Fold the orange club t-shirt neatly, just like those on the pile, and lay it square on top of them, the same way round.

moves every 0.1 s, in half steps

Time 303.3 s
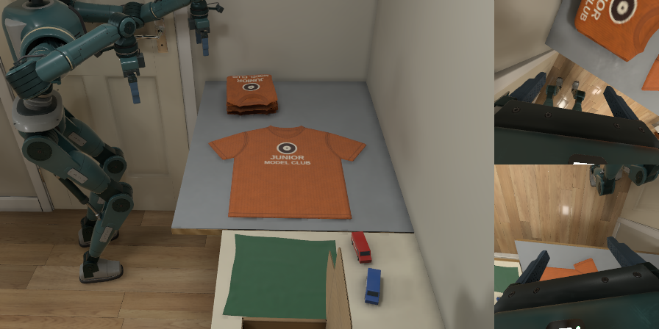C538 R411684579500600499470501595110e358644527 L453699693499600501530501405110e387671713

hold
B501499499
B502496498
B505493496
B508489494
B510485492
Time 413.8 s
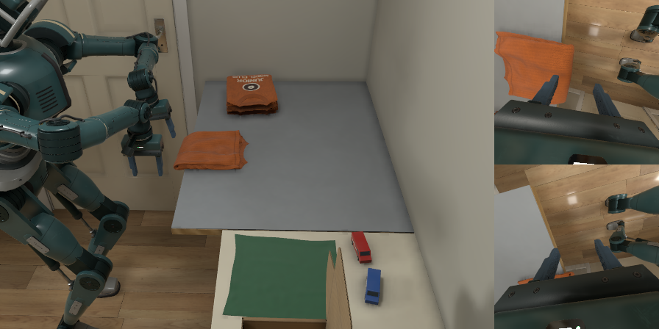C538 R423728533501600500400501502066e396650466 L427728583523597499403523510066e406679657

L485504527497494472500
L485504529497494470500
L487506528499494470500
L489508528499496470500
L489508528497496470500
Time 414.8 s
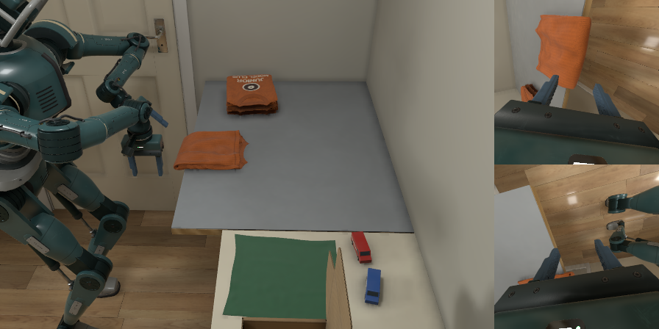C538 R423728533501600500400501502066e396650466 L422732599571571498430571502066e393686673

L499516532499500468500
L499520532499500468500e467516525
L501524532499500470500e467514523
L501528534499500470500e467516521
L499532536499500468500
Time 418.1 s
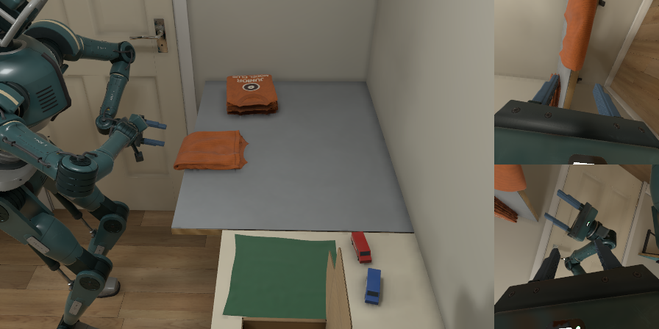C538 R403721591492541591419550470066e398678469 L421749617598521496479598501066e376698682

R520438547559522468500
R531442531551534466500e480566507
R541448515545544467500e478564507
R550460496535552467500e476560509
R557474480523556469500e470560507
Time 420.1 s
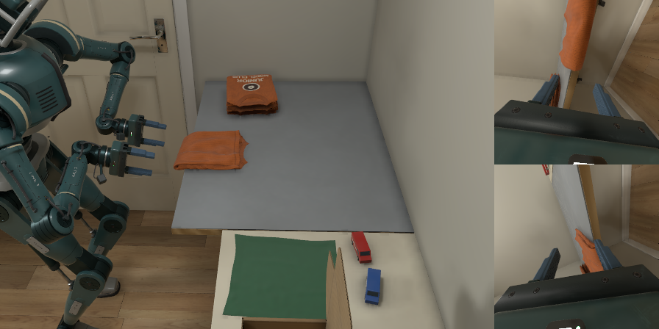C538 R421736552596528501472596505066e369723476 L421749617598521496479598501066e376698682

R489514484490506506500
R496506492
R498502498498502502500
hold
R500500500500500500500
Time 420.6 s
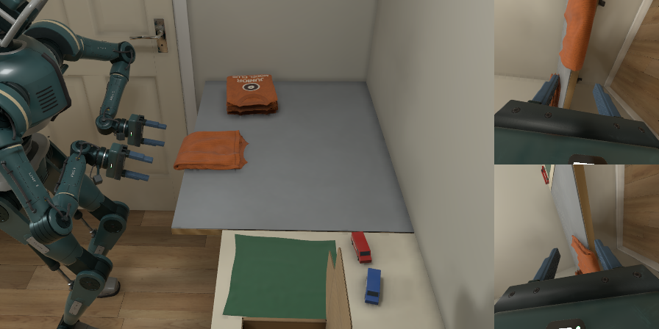C538 R420738549595531496469595501066e368724476 L421749617598521496479598501066e376698682

hold
R500502504500500498500 L500500500500500498500
R500506514500500496500 L500500496
R501514524500500492500 L500502494500500496500
R503520534500500490500 L502502492500500492500
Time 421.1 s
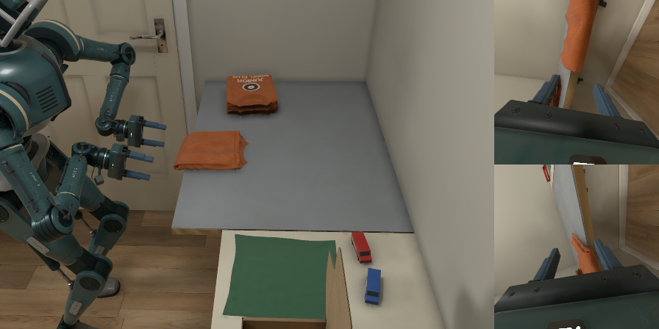C538 R420740553596527496473596501066e368725479 L421749616598519496481598501066e377699681

R505522542500500488500 L504502488500500490500
R506526550499500484500 L506502486498500490500
R508528550499500484500 L506502486498500490500
R510528550501498484500 L508504488500500490500e498520486
R512526546501498484500 L512504488500500490500e496520488
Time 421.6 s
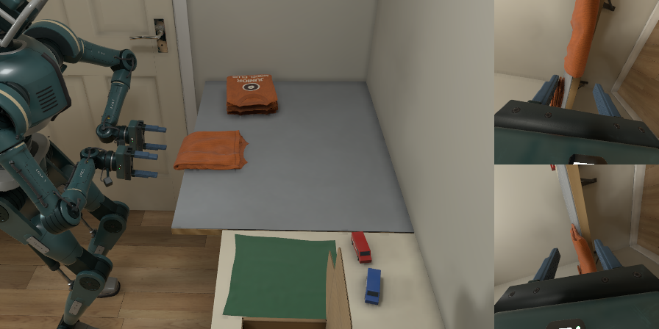C538 R422747565599513497487599501066e368730492 L423750613599509496491600500066e377703677

R513524540500500486500 L514502490500500492500
R513520536500500488500 L514502490500500492500
R515516530500500490500 L516502491500500492500
R515514524500500492500 L516502493500500492500
R517510517500500492500 L518500493500500494500
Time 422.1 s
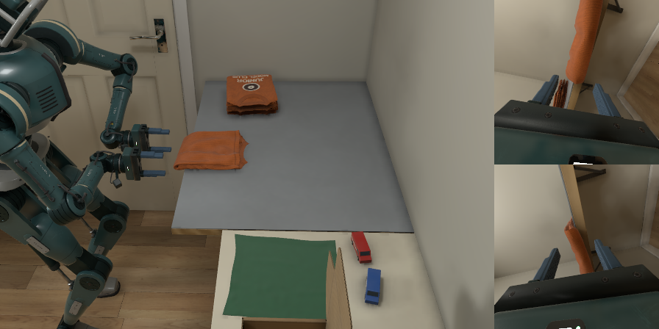C538 R426751573600503496497600500066e369732502 L427750610600502496498600500066e378706674

R518506513500498492500 L520500495500500496500
R520504505500500494500 L522500499500500496500
R526502501500500494500 L528500499500500494500
R534500501 L536500499
R540500499500500496500e520488505 L540500499500500496500
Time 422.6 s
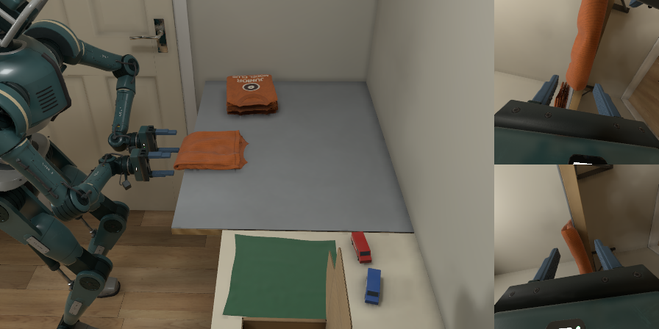C538 R433752575600498496502600500066e371731505 L435750610600498496502600500066e380707672

R538500499 L538500499
R534498499500500498500 L532500499500500498500
R526500499 L526500499
R518500499 L516500499
L508500500
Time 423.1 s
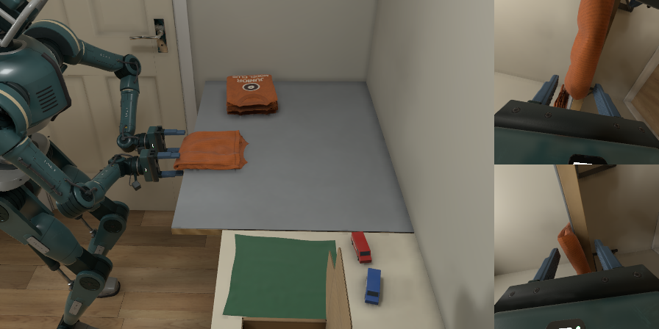C538 R440752574600496496504600500066e374729506 L441750609600496496504600500066e382706671

hold
hold
R502500500 L504500498
R506500500 L506500498
R506496500 L506496500
R504492502 L504492500
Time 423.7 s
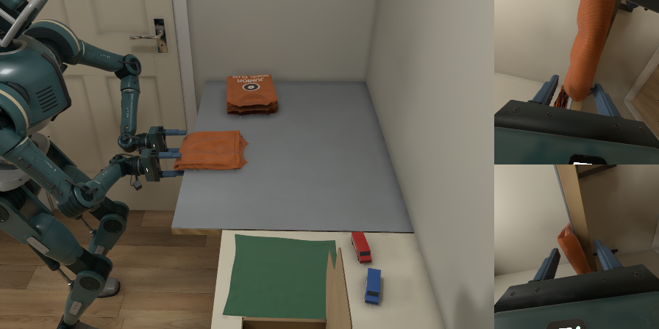C538 R441752574600496496504600500066e375728506 L442750609600496496504600499066e383706670

R502488500 L502488500e508490502
R500484500 L502486500
R498484500 L500484500
R498484500 L498484500
R498484500 L498484500
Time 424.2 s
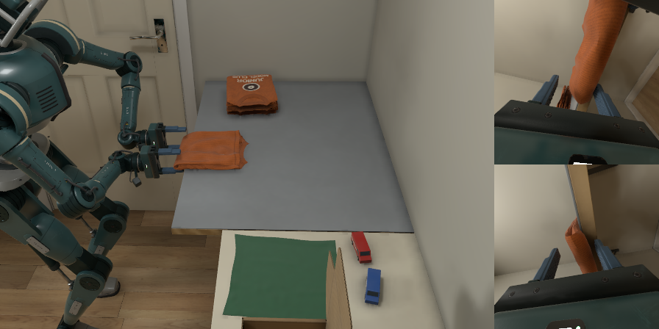C538 R441748574600496496504600500066e375728505 L443746609600496496503600499066e384704672

R498484500 L498486502
R498486500500500502500 L498486500500500502500
R498488498500500504500 L498488500500500504500
R498492498500500504500 L498492500500500504500
R500498500500500504492 L498496500500500504492
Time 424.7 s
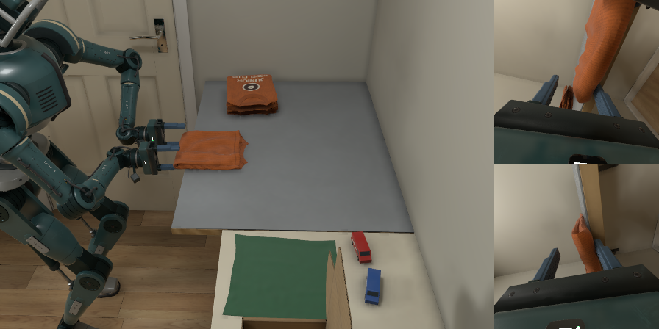C538 R440745574600499496501600500066e376728504 L442743609600499496501600500066e383702673

R500502502 L500502500
R500506500500500502485 L500506500500500500490
R500510500 L500508500
R500510500500500500493 L500508500500500500493
R498508502 L500510500
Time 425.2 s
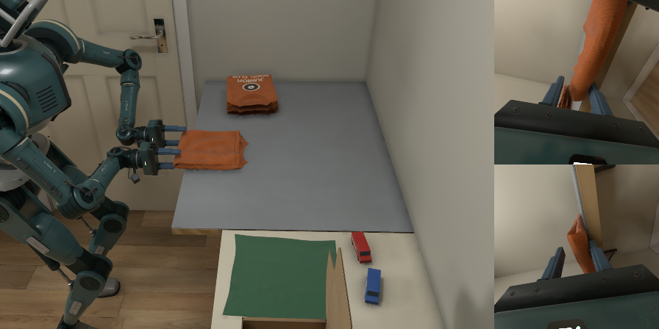C538 R441746574600500496500600500044e375728504 L442744609600500496500600500044e383702673

R500508500500500500493 L500510500500500500492
R500510500 L500510500
R500510500500500500492 L500508500500500500493
R500508500 L500508500
R500508500500500500491 L500508500500500500490
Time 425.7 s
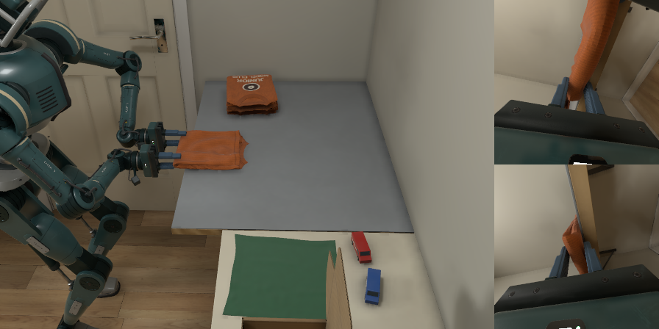C538 R440749574600500496500600500029e375728505 L442747609600500496500600500029e383703672

R500510500 L500510500500500500490
R500510500500500500493 L500510500500500500492
R500508500 L500508500
R500508500500500500494 L500508500500500500492
R500506500 L500506500
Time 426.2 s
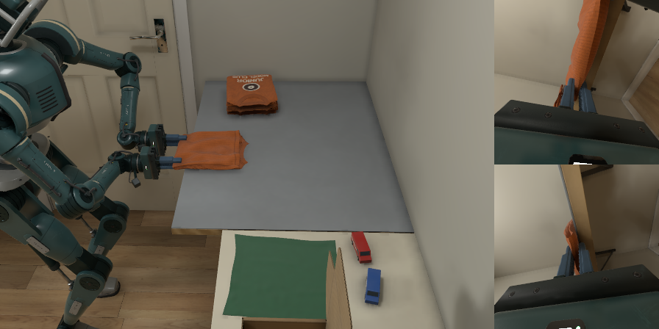C538 R440751574600500496500600500009e374729505 L442749609600500496500600500008e383705672

R500504500 L500504500
hold
R500500500e508496500 L500500500
L500498500
hold
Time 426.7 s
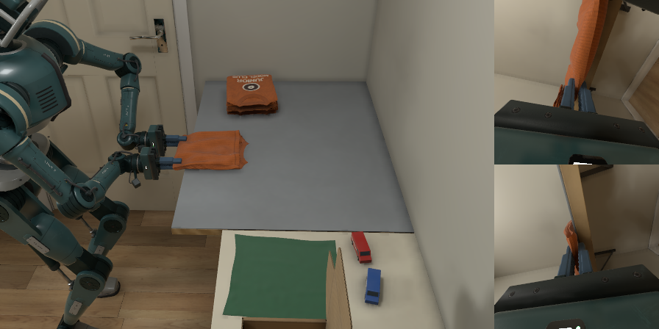C538 R440751574600500496500600500009e375728506 L442749609600500496500600500008e383705671

hold
hold
hold
R502492500500500502500 L502492500500500502500
R502484500500500504500 L502484500502500504500
R504474500500500506500 L504474500502500506500e508478510
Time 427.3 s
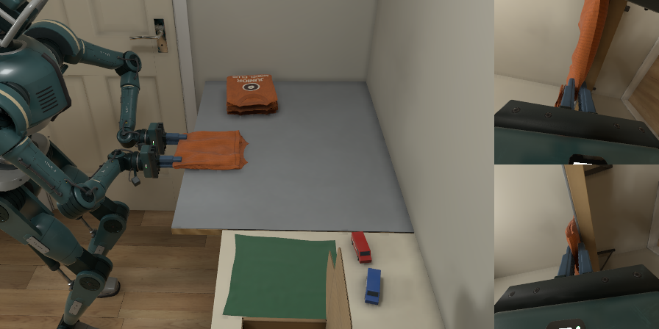C538 R441749574600502496498600500008e376728505 L442747609600502496498600501008e383704672

R506466498500500510500 L506466500500500510500
R510456498500500512500 L510458500500500512500
R512452500500500514500 L512452500500500514500
R514450500501500516500 L514448500501500516500
R516448499501500518500 L516448497501500518500
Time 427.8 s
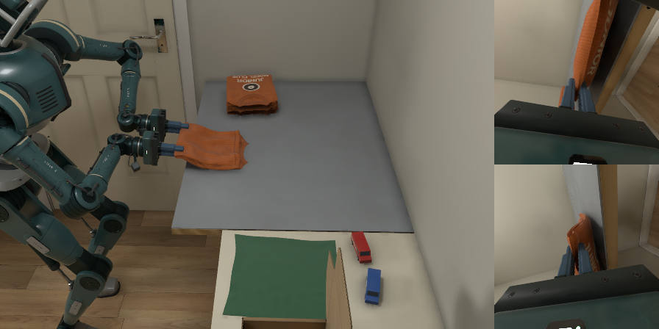C538 R444737574599515496485599501008e379725502 L445735609599514497486599501008e384695678

R516450499501500518500 L518452497501500518500
R518450499501500518500 L518452499501500518500e510456514
R518450499501500518500 L520450499501500520500
R518450499501500518500e528476507 L520450497501500520500
R520450497501500518500 L520452497501500518500
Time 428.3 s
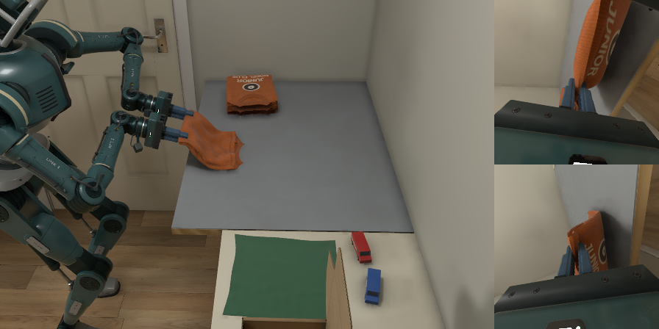C538 R449724574595531496469595502008e384721503 L450722609595532497468595501008e386684681

R520450497499500518500 L518452497501500518500
R518450497499498518500 L520450497501500518500
R520448497501498516500 L522448495501500518500
R522450495501500516500 L524450495501500516500
R522450493501500516500 L524452495501500516500
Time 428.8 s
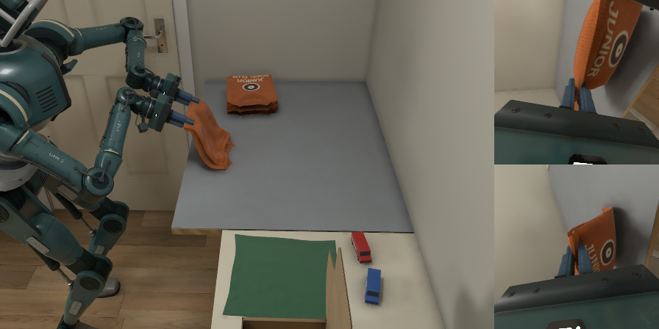C538 R454711573589546497454589502008e391714506 L456709608589546497454589502008e389674681

R520450493501498516500 L520452493501500516500
R518452491500498514500 L516452491503498516500
R516454491498498514500 L512454490503498516500e520464485
R514456488499498516500 L508458490501498516500e518464485
R509454484501498516500 L501456484498496514500e521466481
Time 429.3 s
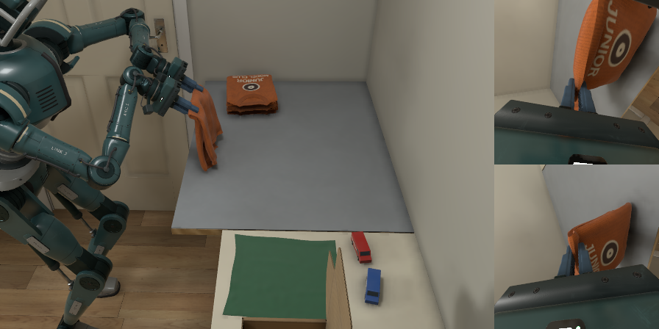C538 R459699570581559499441581501008e397706509 L459697605581558499442581501008e393665678

R507456476500496514500e512486504 L497456478501494516500e527468471
R507456468498492514500e518472487 L493456470501492516500e533468461
R509456462498490514500 L493458462500488514500e537466455
R507460458498488512500 L491462458498486512500e538472445
R505468458498486512500 L491466456498486512500e536474441
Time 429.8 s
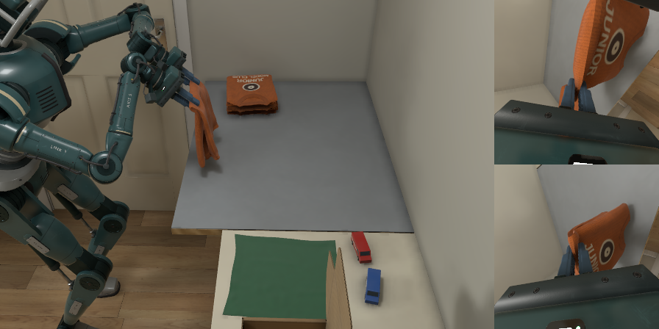C538 R461688561573568506432573495008e402700506 L457686596573568506432573495008e402657667

R503472458498486512500 L489474456500486512500
R501480460498488510500 L489480456500486512500
R499486462498488510500 L489486458498486510500
R499488462498486510500 L487490458498488508500
R499490464498486508500e501484462 L485492458498488508500e516474447
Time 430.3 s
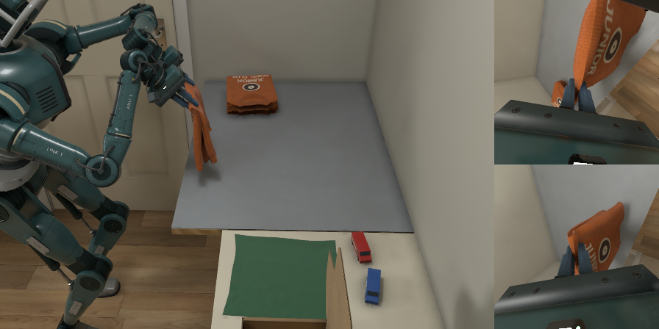C538 R461683550565575514426566485008e403696499 L454681585565575513426566486008e409652652

R497492462498486508500e500478450 L485490458498486508500e510460448
R497490462498486508500e498472446 L483490459498486508500e506454446
R497490462498486508500e496472446 L481492457498486508500e504456446
R497492462498486508500e494472444 L481492457498484508500e502458442
R495494462498484506500e490474444 L479494457498484506500e498460442
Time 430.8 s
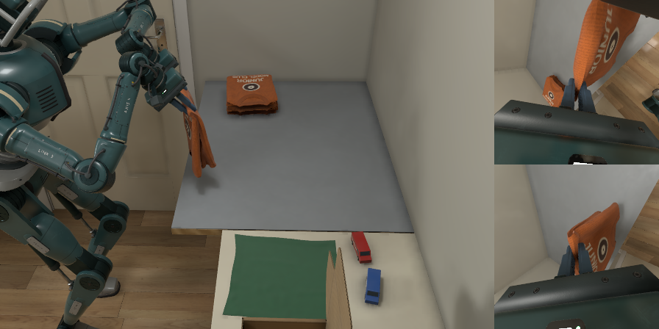C538 R460680541557579521425561474008e402690485 L449679573557580521425561474008e411641638

R495494462498484506500e488474444 L478492455498484506500e494460442
R495494462498484506500e486474448 L477494455498484506500e492462440
R495494462498484506500e485482456 L474494455500484504500e490464440
R493494462498484504500e483482457 L472494453500484504500e486464438
R491496462500482504500e478482453 L472496453498484504500e482468439
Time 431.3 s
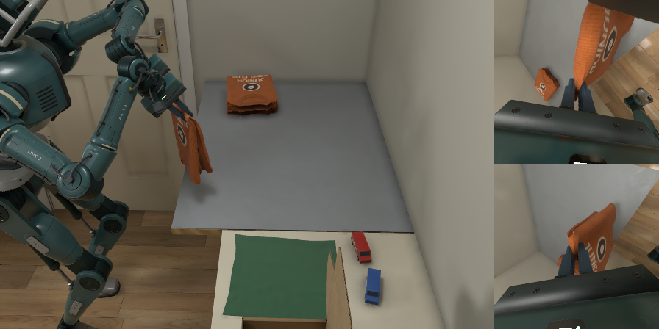C538 R458679531550582528427557463008e398684472 L443677561550582529427557463008e409631622

R491496462500482502500e479488459 L470498453498484502500e480470437
R491496462498482502500 L470496451498482502500e474466435
R491498462498482500500 L470496451498482500500e474474433
R491498462498482500500 L468498451500482500500e478490435
R489498462498482500500 L466500451500482500500
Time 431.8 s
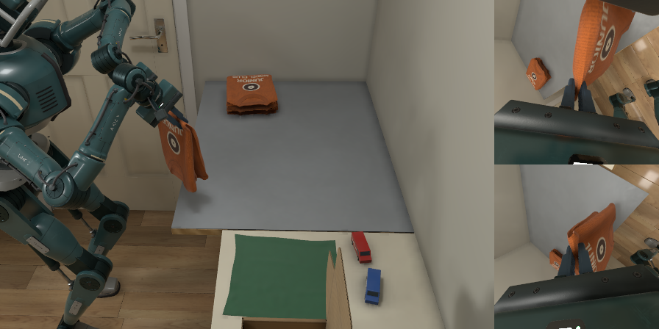C538 R455678521544582535434557450008e392682463 L435677548544582536434557451008e402624605

R489498466500484500500 L471498457498484498500
R489500470500488498500 L475500463498486498500
R493500478500490498500 L479500471500490498500
R494500486500492498500 L485500478500494498500
R498500492 L492500490500496500500
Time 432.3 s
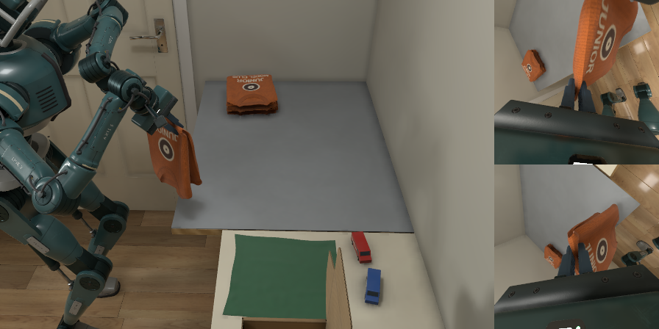C538 R453678514542582540440558444008e388683458 L429676540542582539440557444008e399626593

hold
R500500500 L500500500
hold
hold
hold
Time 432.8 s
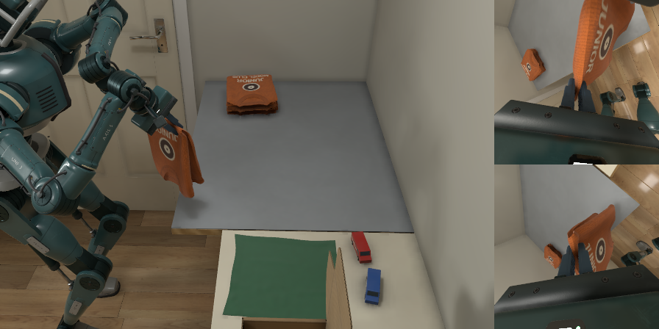C538 R453678514542582540440558444008e388683458 L429676540541582539440557444008e399626593

hold
hold
hold
hold
hold
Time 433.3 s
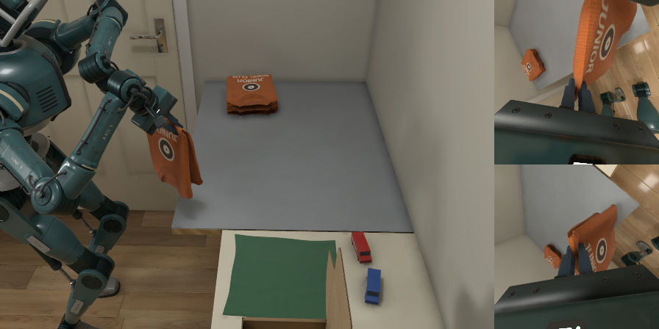C538 R453678514542582540440558444008e388683458 L429676540541582539440557444008e399626593

hold
hold
B502500503
B506500510
B513500521
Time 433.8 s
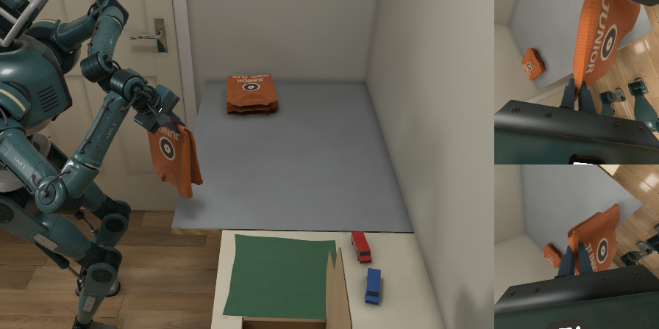C538 R455677517541582540441558443008e390683459 L431676542541582540441557443008e399626593

B520500533
B527499543
B533499553
B538500562
B542500568
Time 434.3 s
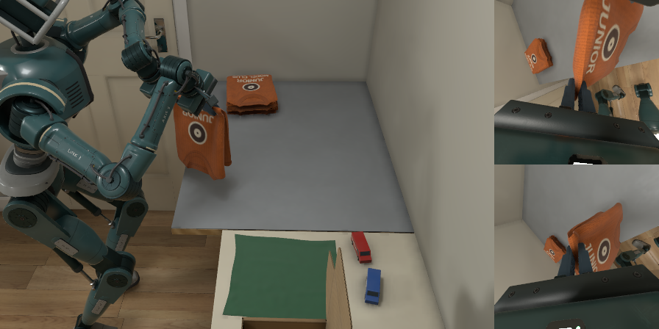C538 R479678542533582547453558433008e422683471 L450676562532582547452557433008e409626606

B546500574
B548501578
B549501580
B549501580
B549501580
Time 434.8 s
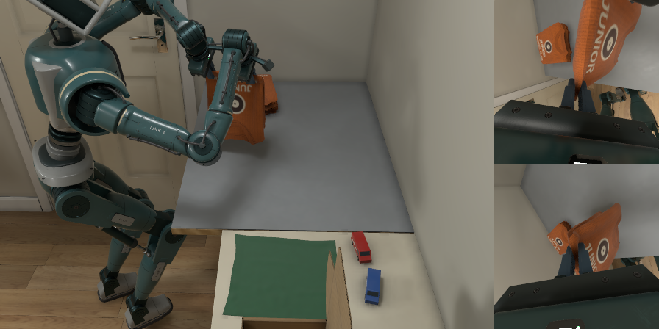C538 R505678589518582555474557422008e470683504 L472676600518582554474557422008e420626629

B548501578
B544501572
B541500567
B536500559
B531500551
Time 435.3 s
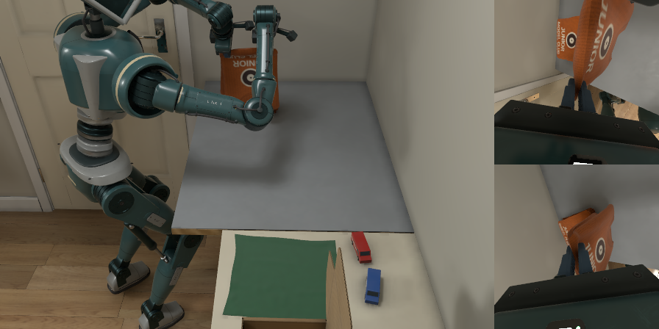C538 R516678634504582557494557418008e504683545 L482677637504582557493557418008e423626653

B525500541
B518499530
B511499519
hold
hold
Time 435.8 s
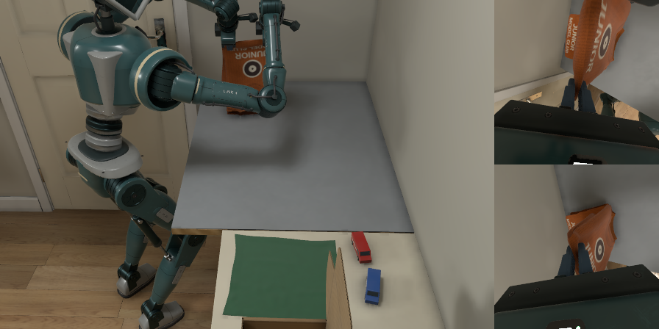C538 R517678649499582557500557418008e514683563 L482677649499582557500557418008e423626662

hold
B501500501
hold
hold
hold
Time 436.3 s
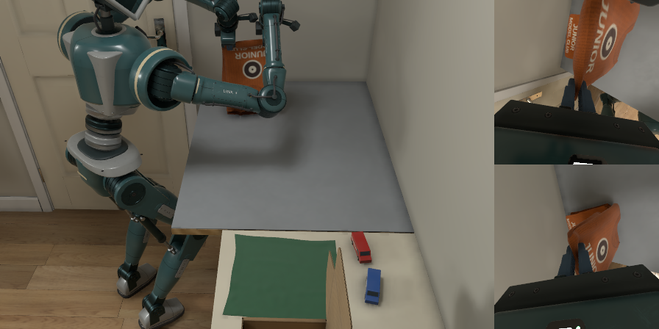C538 R517678649499582558501558418008e514683563 L482676649499582557500557418008e423626662

hold
hold
hold
hold
hold
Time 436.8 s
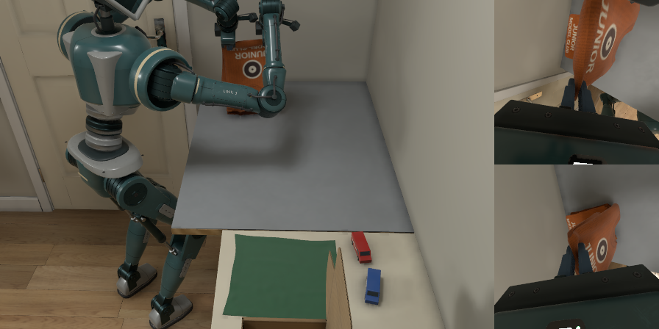C538 R517678649499582558501558418008e514683563 L482676649499582557500557418008e423626662

hold
hold
hold
hold
hold
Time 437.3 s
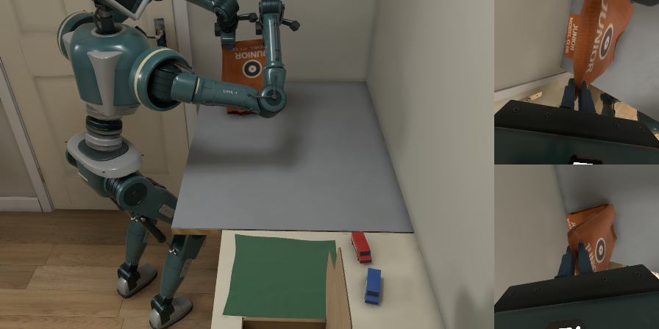C538 R517678649499582558501558418008e514683563 L482676649499582557500557418008e423626662

hold
hold
hold
hold
hold
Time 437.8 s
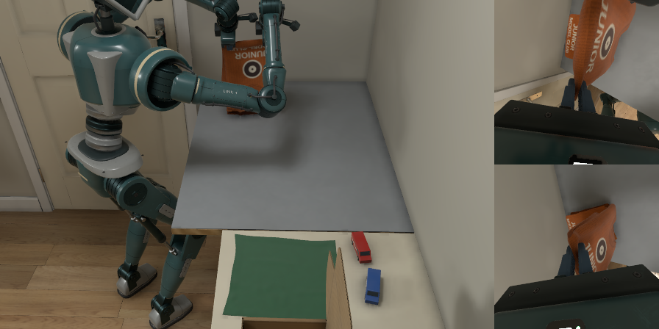C538 R517678649499582558501558418008e514683563 L482676649499582557500557418008e423626662

hold
hold
hold
hold
hold
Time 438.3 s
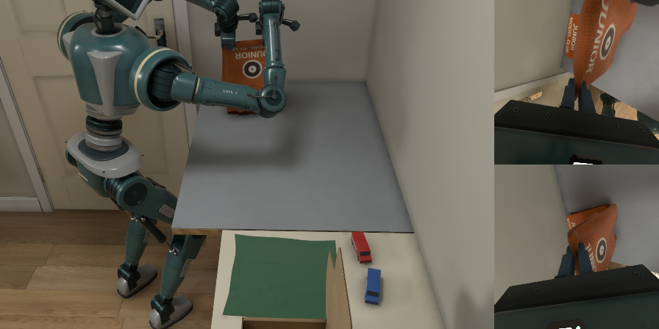C538 R517678649499582558501558418008e514683563 L482676649499582557500557418008e423626662

hold
hold
hold
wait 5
R500502494 L500502494
R499504490 L500504489
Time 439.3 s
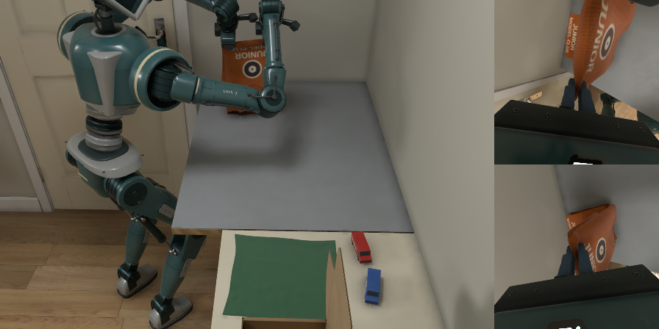C538 R517678649499582557501558418008e514683563 L482677648499582557500557418008e423626662

R502506484 L500506483
R502508482 L499508482
R500514477 L499514479501498499500
R500516477500498500500 L499518476
R502518479 L500518477
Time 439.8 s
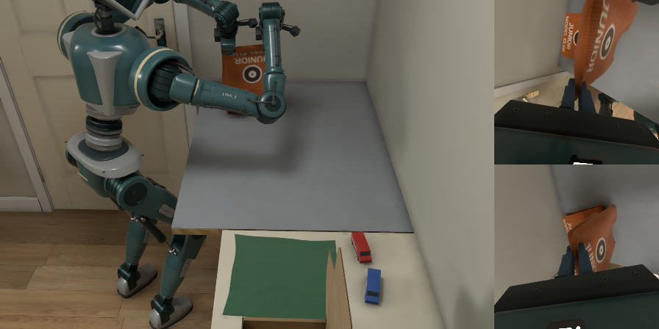C538 R517681644499582558501558418008e514685557 L482680643499582558501558418008e425628659

R500520483 L500520483e510518496
R500524489499500499500 L500524489e511526503
R500526492 L500526492497500500500e510524504
R500528494497500500500 L499526493e506514503
R500526497497500500500 L499526496497500500500e501504501
